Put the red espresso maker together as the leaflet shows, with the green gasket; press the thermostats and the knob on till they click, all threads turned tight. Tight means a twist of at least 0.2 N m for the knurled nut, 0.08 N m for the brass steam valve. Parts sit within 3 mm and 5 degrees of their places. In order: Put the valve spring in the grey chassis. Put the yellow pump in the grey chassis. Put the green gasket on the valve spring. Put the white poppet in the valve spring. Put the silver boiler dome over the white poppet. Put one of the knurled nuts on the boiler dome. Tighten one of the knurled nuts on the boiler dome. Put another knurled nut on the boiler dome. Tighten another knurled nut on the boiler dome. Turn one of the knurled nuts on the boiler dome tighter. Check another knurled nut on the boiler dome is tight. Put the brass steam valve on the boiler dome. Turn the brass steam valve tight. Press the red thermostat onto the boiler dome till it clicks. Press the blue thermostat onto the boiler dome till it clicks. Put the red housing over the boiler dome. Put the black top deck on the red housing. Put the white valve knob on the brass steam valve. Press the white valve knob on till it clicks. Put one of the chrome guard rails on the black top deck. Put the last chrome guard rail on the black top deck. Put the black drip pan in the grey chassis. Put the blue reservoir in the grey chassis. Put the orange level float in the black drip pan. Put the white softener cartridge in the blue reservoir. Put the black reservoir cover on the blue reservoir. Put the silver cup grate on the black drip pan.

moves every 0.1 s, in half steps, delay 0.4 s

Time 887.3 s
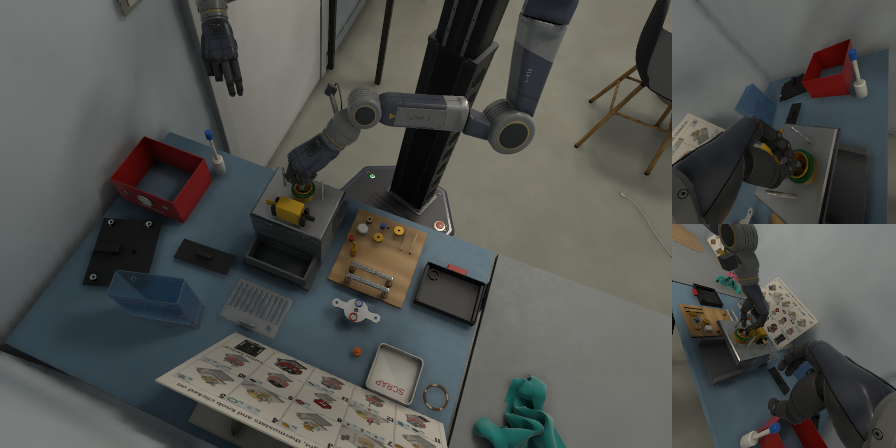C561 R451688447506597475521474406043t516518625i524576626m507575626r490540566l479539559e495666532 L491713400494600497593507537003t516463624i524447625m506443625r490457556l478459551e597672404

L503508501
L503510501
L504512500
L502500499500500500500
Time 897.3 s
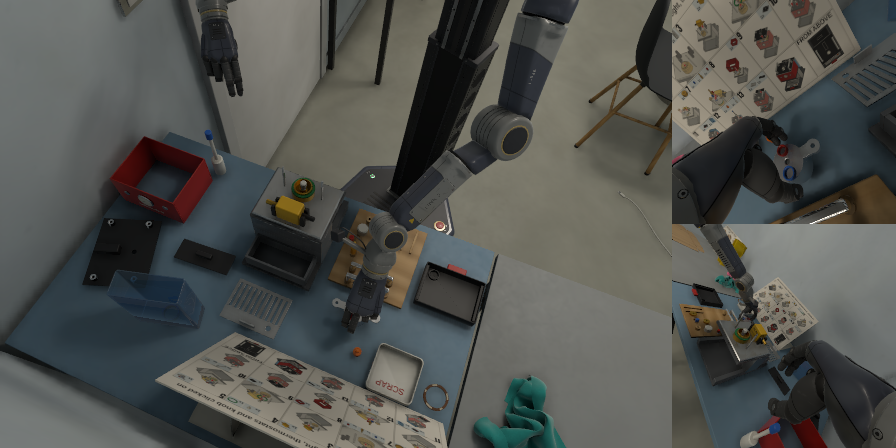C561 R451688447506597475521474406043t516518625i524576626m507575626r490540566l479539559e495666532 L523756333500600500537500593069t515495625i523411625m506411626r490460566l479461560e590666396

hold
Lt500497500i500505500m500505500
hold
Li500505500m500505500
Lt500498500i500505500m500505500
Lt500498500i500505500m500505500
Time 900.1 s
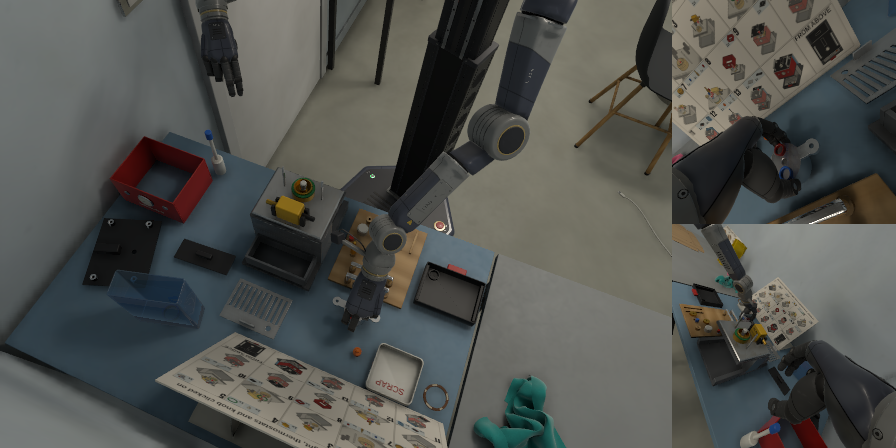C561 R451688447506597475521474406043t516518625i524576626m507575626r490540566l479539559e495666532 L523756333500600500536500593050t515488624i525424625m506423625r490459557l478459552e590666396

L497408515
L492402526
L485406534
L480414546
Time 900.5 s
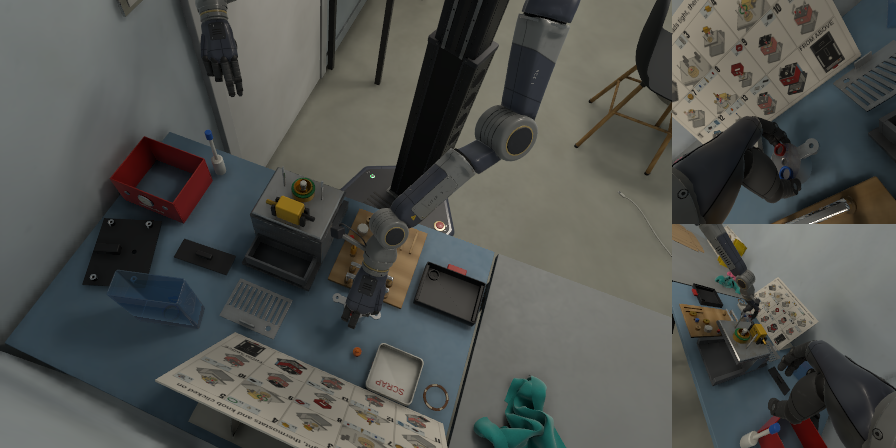C561 R451688446506597475521474406043t516518625i524576626m507575626r490540566l479539559e495666532 L522746334499600500536500593050t515488624i525424625m507423625r490458556l478458551e596668397

L474422556e498502501
L470434568e492500498
L466440574
L462446579502502499500
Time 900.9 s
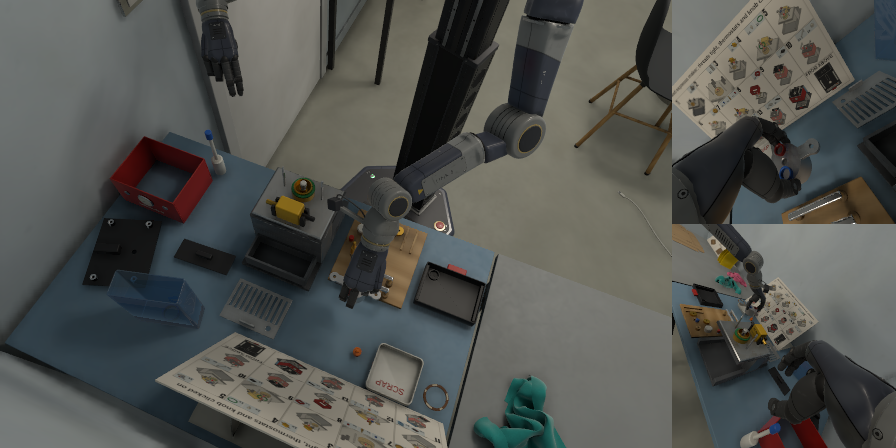C561 R451688447506597475521474406043t516518625i524576626m507575626r490540566l479539559e495666532 L519725341499600500536501593050t515488624i525424625m507423625r490458556l478458551e600670401

L462448579
L462448579
L462450579t504467493i497517497r500499500
L464450578
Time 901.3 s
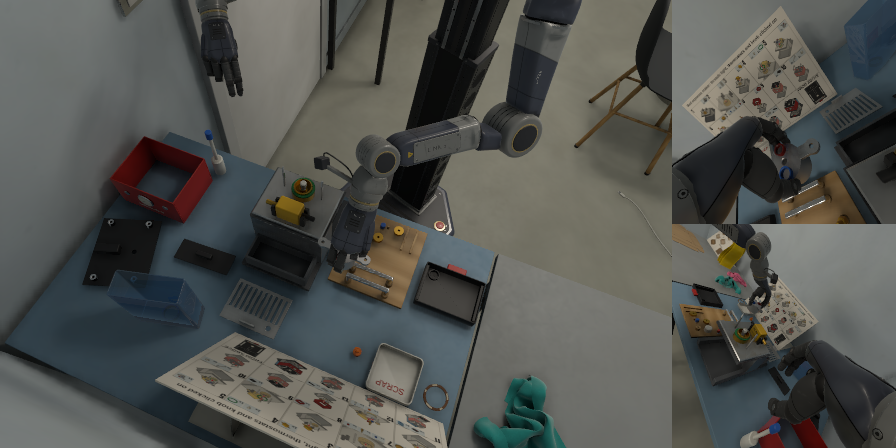C561 R451688447506597475521474406043t516518625i524576626m507575626r490540566l479539559e495666532 L511712357500600500537500593050t515488624i525424625m507423625r490458556l478458551e598671402

L464448578e454482487
L465450580e447478488
L463458581e445480497
L463484581e447484507
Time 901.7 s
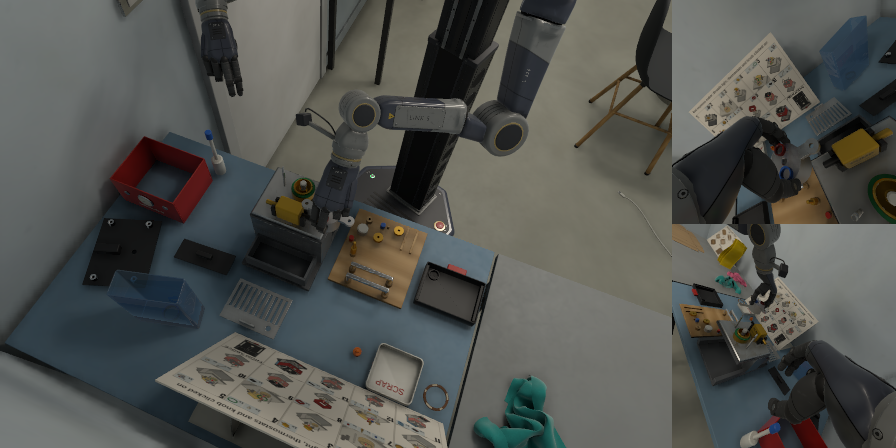C561 R451688447506597475521474406043t516518625i524576626m507575626r490540566l479539559e495666532 L502701374500600500537500593050t516488625i524424625m506423625r490457556l478458551e590669401

L466512574e458490515
L479542551e480502518
L492560523e500510516
L501552506e508508509
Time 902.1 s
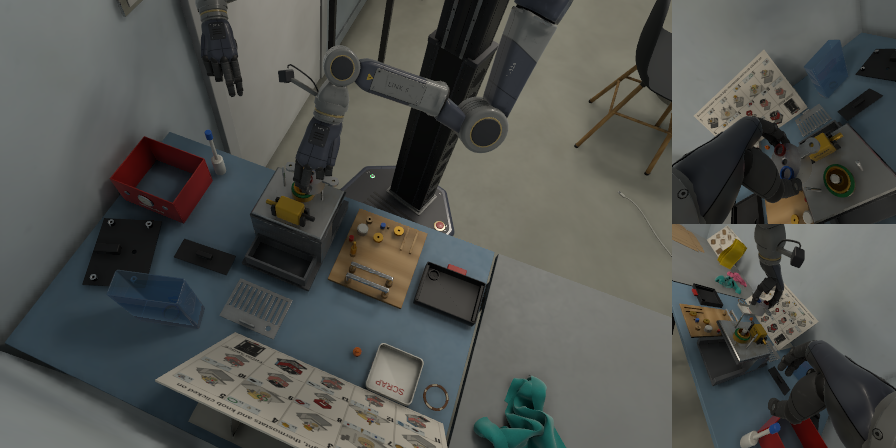C561 R451688447506597475521474406043t516518625i524576626m507575626r490540566l479539559e495666532 L494693392500600500537500593050t516488625i524424626m506423625r490457556l478458551e578665401

L503530501
L504512500
Lt501467493i498518496m500516496
L503496501
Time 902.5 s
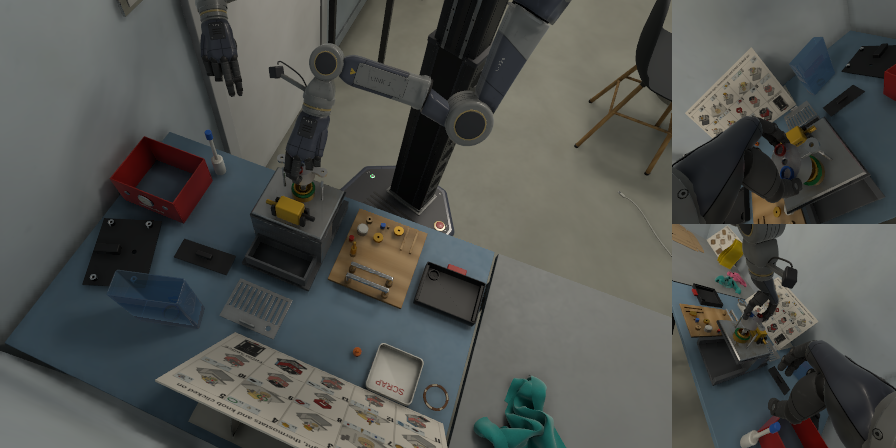C561 R451688447506597475521474406043t516518625i524576626m507575626r490540566l479539559e495666532 L490704400500600500537500593050t517488625i524424626m506423625r490457556l478458551e576666404

hold
hold
hold
hold
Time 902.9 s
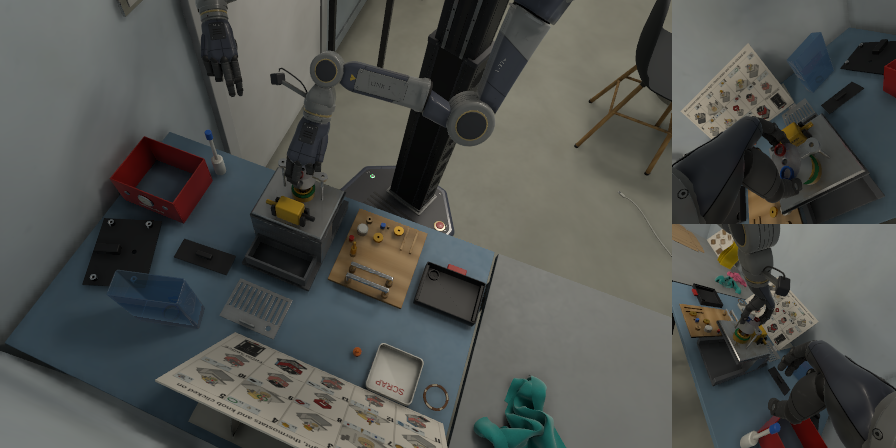C561 R451688447506597474521474406043t516518625i524576626m507575626r490540566l479539559e495666532 L490706400500600500537500593050t516488625i524424626m507423625r490457556l478458551e577666405

hold
L503498498
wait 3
L502504499497500499500
L501510497
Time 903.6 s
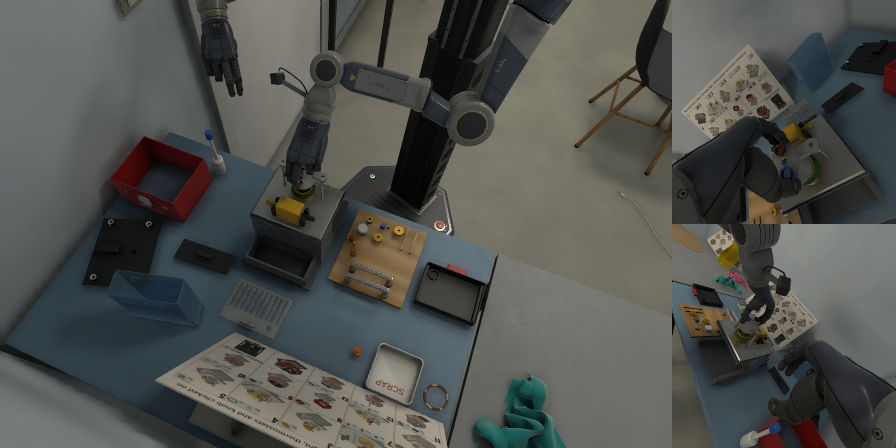C561 R451688447506597475521474406043t516518625i524576626m507575626r490540566l479539559e495666532 L490706399500600500537500593050t516488625i524424626m507423625r490457556l478458551e577666405

L501506497
hold
hold
hold
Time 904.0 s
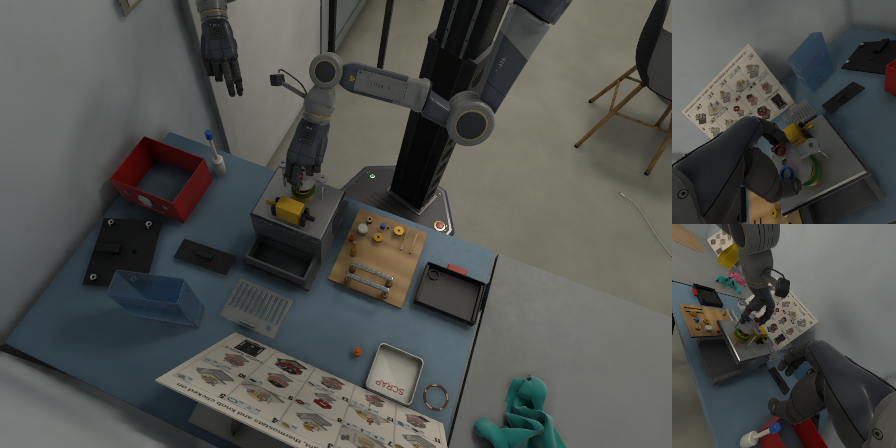C561 R451688447506597475521474406043t516518625i524576626m507575626r490540566l479539559e495666532 L490708399500600499537501593050t516488625i524424626m507423625r490457556l478458551e576666405

hold
L503498501499500498500
L503500501
L503504501
L503506501502500499500
L503508501
L503508501
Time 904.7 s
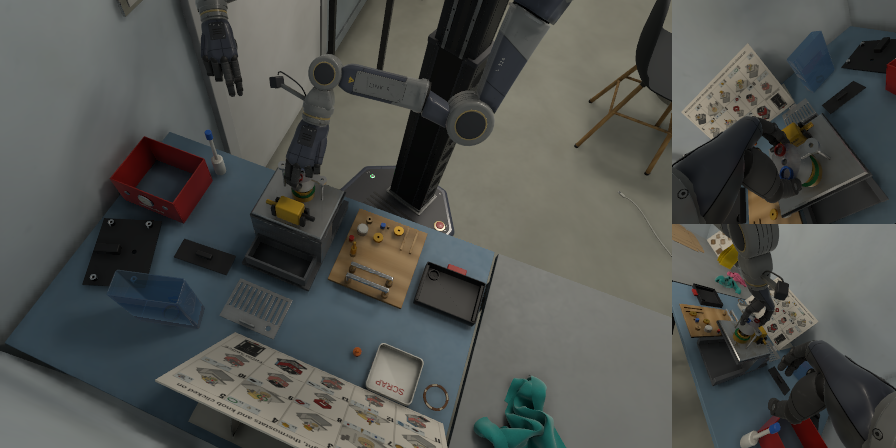C561 R451688447506597475521474406043t516518625i524576626m507575626r490540566l479539559e495666532 L490708399501600499537501593050t516488625i524424626m507423625r490457556l478458551e576666405

L503508501
L504508500
L504508500
L504508500
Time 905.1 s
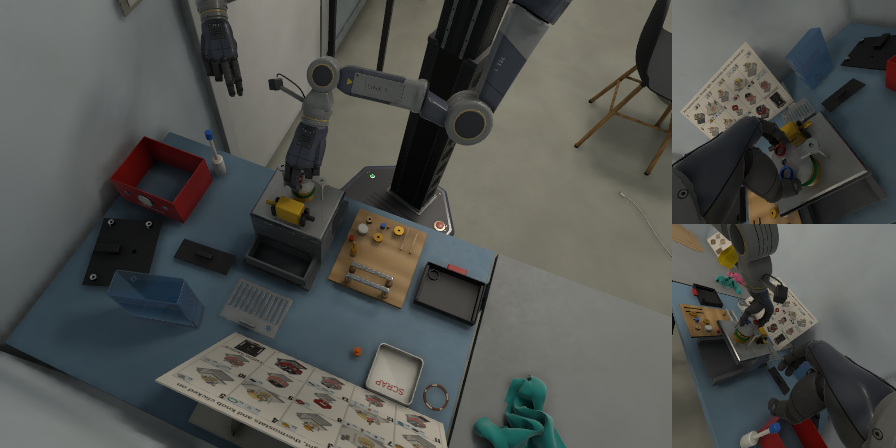C561 R451688447506597475521474406043t516518625i524576626m507575626r490540566l479539559e495666532 L490710399502600500537500593050t516488625i524424626m507423625r490457556l478458551e576666405

L503508501
L503508501t501467493
L503506501
L503504501
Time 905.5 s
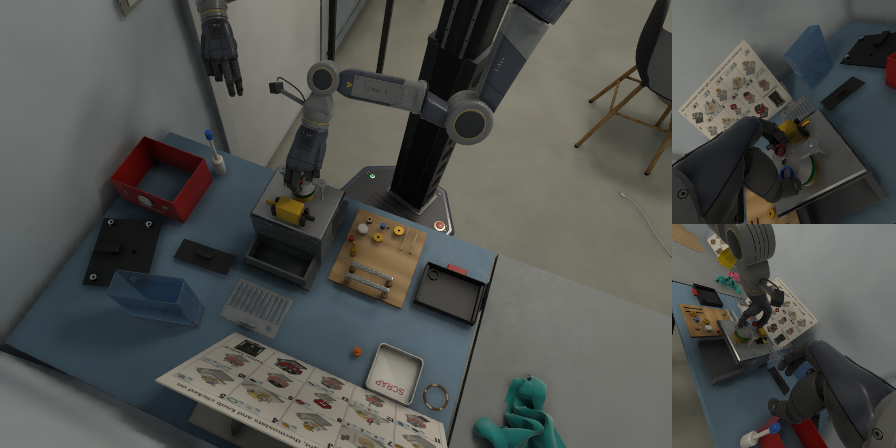C561 R451688447506597475521474406043t516518625i524576626m507575626r490540566l479539559e495666532 L490713399502600500537500593050t516488625i524424626m507423625r490457556l478458551e576667406

hold
L503500498
hold
hold
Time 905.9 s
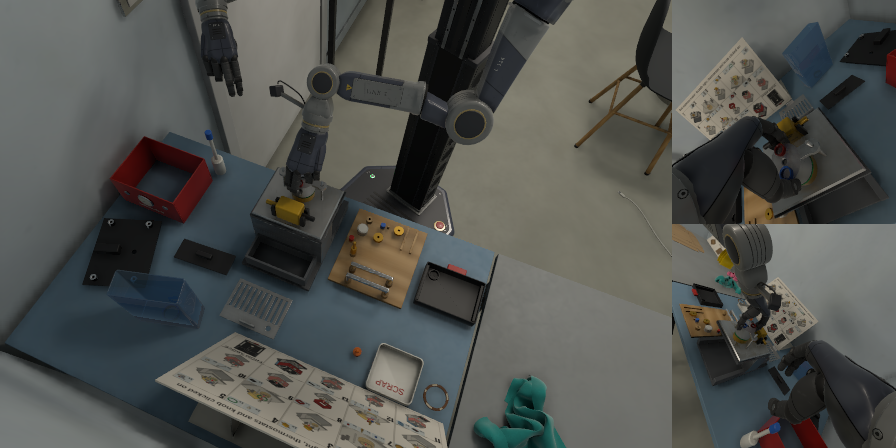C561 R451688447506597475521474406043t516518625i524576626m507575626r490540566l479539559e495666532 L490714399502600500537500593050t515488624i524424625m507423625r490457556l478458551e576667406

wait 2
L503500501t500483498i499509499m500508498
Lt500499500i500500501m500501500
Lt500501500i500498500m500499500
Lt500502500i500497500m500497500
Lt500503500i500496499m500496500
L504500500t500506500i500492500m500492500r500501502l500501501
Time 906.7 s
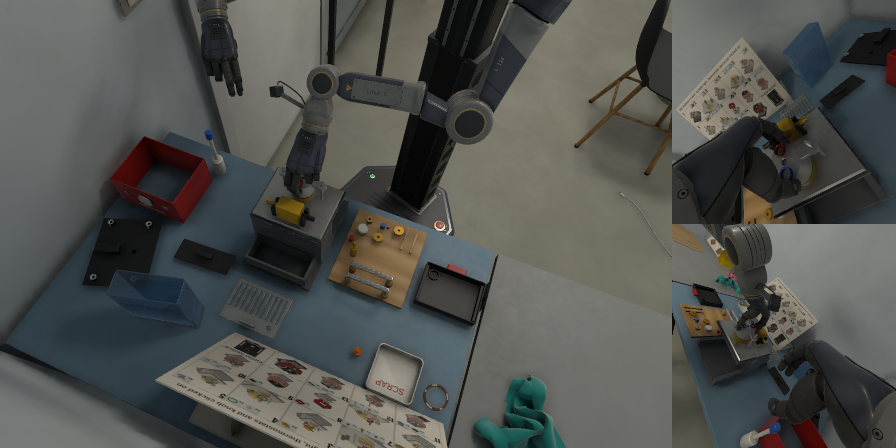C561 R451688447506597475521474406043t516518625i524576626m507575626r490540566l479539559e495666532 L490715399502600499537500593054t515491625i524422626m507421626r490457556l478458551e576667406

Lt500504500r500502504l500501504
Lt500501500i500495500m500496500r500501503l500501503
Lt500498500r500501506l501501505
hold
L503492501t500498500r500501505l500500503
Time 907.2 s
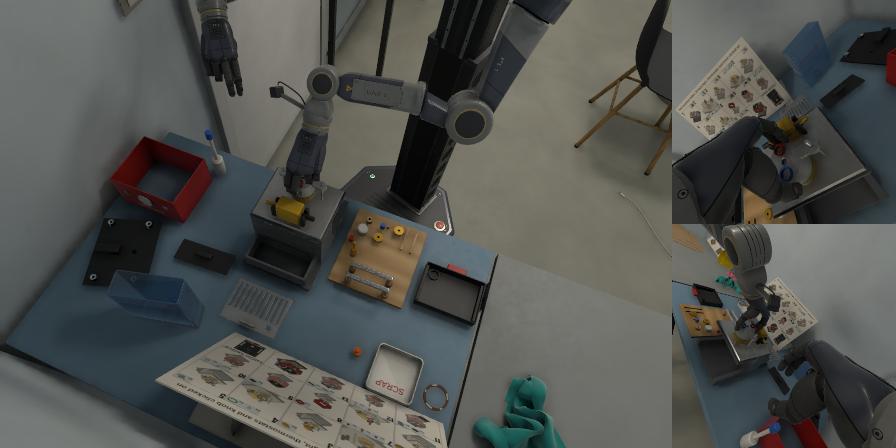C561 R451688447506597475521474406043t516518625i524576626m507575626r490540566l479539559e495666532 L490715399502600500537500593066t515495625i524415626m507414626r490459559l478460553e577667406

L503480501r500500502l500500502
L502470499r500500502
L502462499
L503462501l501500501
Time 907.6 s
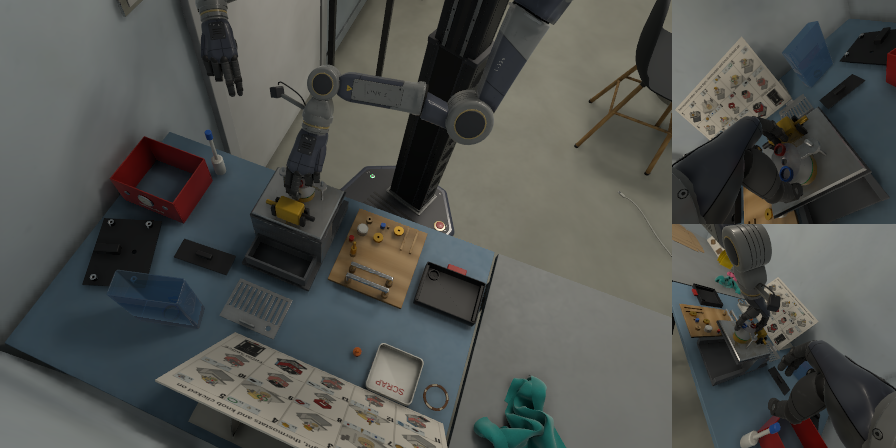C561 R451688447506597475521474406043t516518625i524576626m507575626r490540566l479539559e495666532 L490714399502600500537500593065t515494625i524414626m507414626r490459564l478460557e577667406

L503470501
L503480501
Ll500501500
hold
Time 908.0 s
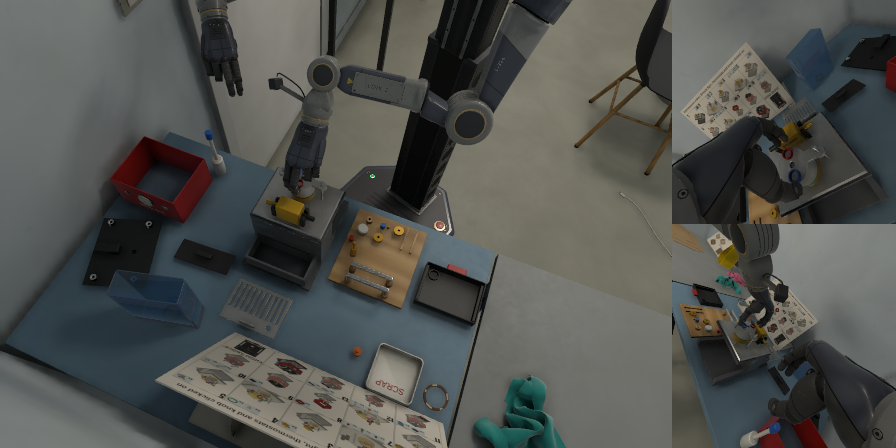C561 R451688447506597475521474406043t516518625i524576626m507575626r490540566l479539559e495666532 L490706399502600500537500593065t515493625i524414626m507414626r490459566l479460559e576666405

hold
R523498487t500502500i500498500m500498500 L521480488497506502500
R545500470503498501500t500509499i499495500m500495499r500500499l500501499 L541460475495514503500e544510484
R568510454505496502500t500503500i500498500m500498500r500500501l500500501 L562450460495520503500
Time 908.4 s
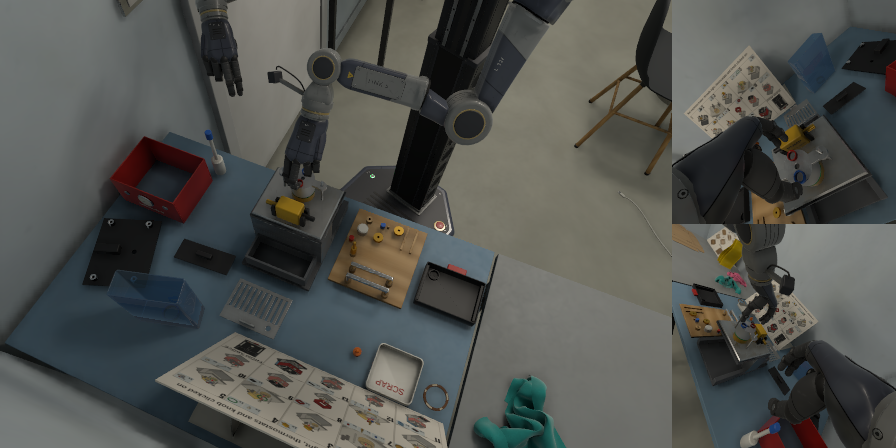C561 R451688447506597475521474406043t516518625i524576626m507575626r490540566l479539559e495666532 L490704399502600500537500593065t515493625i524414626m507414626r490459566l479461559e575666405

R584522445506496503500t500510498i499495499m500495498r500500499l500501499 L577448449493524504500
R586528442506496503500t499499500i500499500m499500500r500500501l500500501e528520477 L582448446491526505500
R585530443505496502500m500500501e521516476 L582450446492526507500
R583532444505496502500m500502501 L581450445494526506500
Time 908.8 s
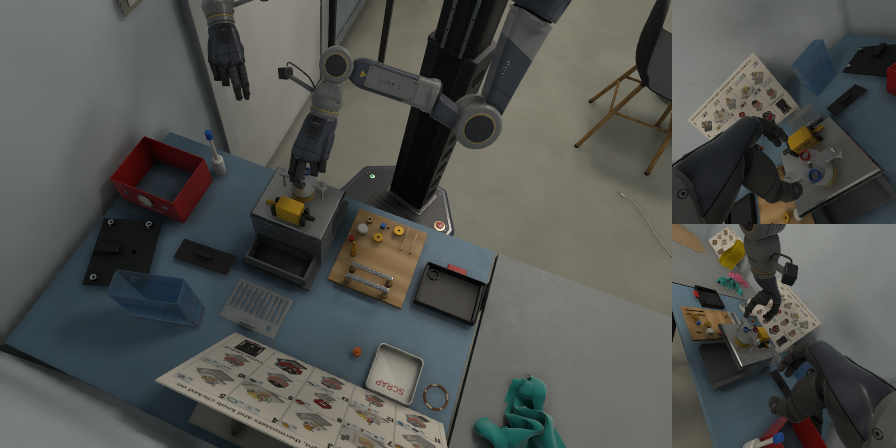C561 R459689441506597477522476406034t516523624i524572626m507572625r490540565l478539559e498668529 L497697393500600496546503589064t515493625i524414626m507414626r490459566l479461559e585668403

R583530444505496502500 L581450445491526505500
R583530444505496502500 L581450445491526505500e548512553
R585532443506496503500 L581450445494526506500e536506539
R585532443506496503500 L583450444492526507500e527502524
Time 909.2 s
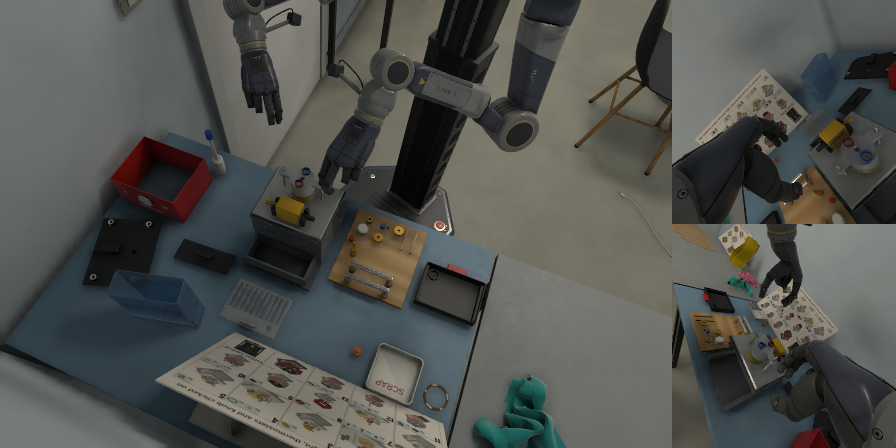C561 R478696428505598482526481405034t515523624i523571626m506571626r490540566l478539559e504673523 L515686381494599492562510577064t515493625i524414626m507414626r490459566l479461559e604675411

R583532444505496502500 L583450444492524507500
R583530444505496502500 L583450444495526507500
R583530444504496502500 L578452447497526506500
R582532442504496502500 L563462457497520506500
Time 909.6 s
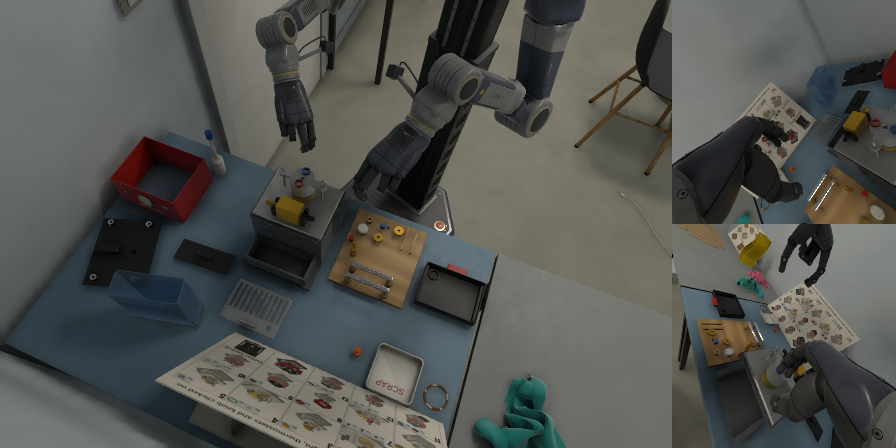C561 R499704413504599488530487405034t515522624i523571626m506572625r490540566l478539560e506675517 L535673367485598487577520561064t515493625i524414626m507414626r490459566l479461559e613677421

R580534443504498502500 L546472472498514505500
R578540447504498502500 L525484488499508503500
R573548450505496502500
R564560455505496502500
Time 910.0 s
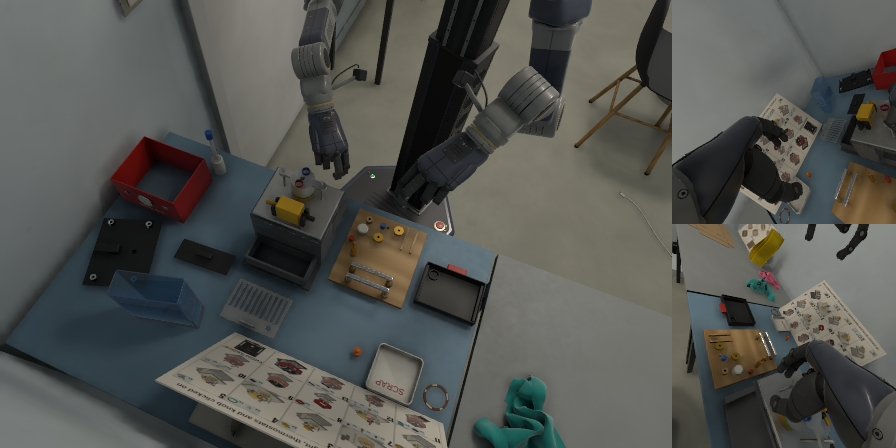C561 R515711402503600492533492406034t515522624i523571626m506572625r490540566l478539560e501674506 L549664356478597487584525547064t515493625i524414626m507414626r490459566l479461559e620674415

R556570461504498502500
R544582468504498502500e507484439
R533590477503496501500e510484441
R520590486e517488453
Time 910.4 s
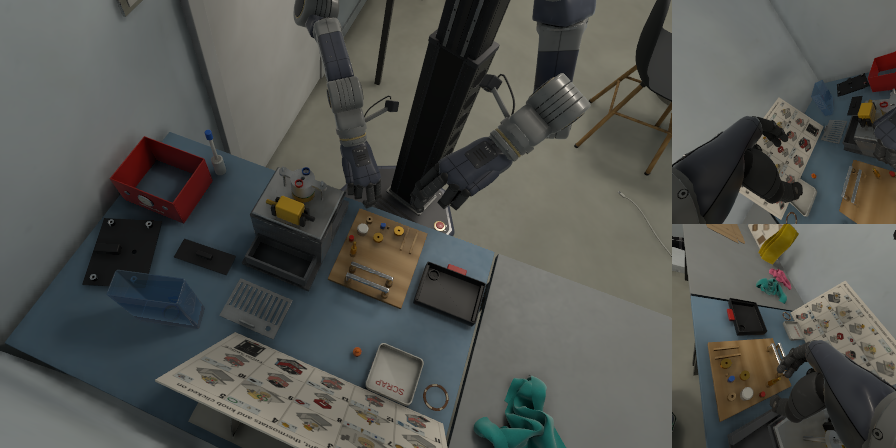C561 R533724390501600498536498407034t515522624i523571626m506572625r490540566l478539560e497671490 L552662354477596488586526544064t515493625i524414626m507414626r490459566l479461559e622673413

R508580493
R499556498
R497532502
R497512502
